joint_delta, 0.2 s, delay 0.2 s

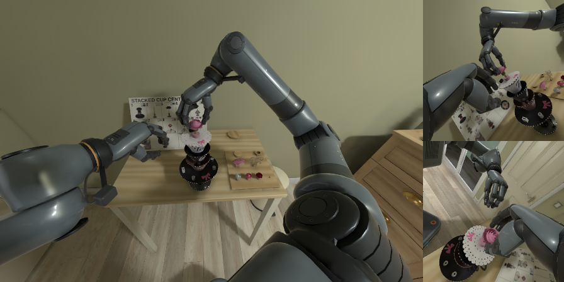R joints 42 71 -2 110 120 -94 -31, 484 -230 1061, 1 10 -99, 12 99 10, 40, tips 16 19 123, 26 75 125, 6 76 124, -13 42 57. L joints 69 65 -64 139 33 -32 59, 451 -94 1040, 29 -50 -82, -39 72 -58, 19, tips 17 -29 123, 25 -65 124, 6 -65 124, -13 -40 67. Torso joints 536. Base. Head -34 39. Camera 121 -48 1302, 65 -44 -62, -56 -83 0

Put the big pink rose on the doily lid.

R488499500507495507496485t502515498i499492499m500492498r500500500 L500500500500500500500499t500500500i500500500m500500500r500500500 B500500500
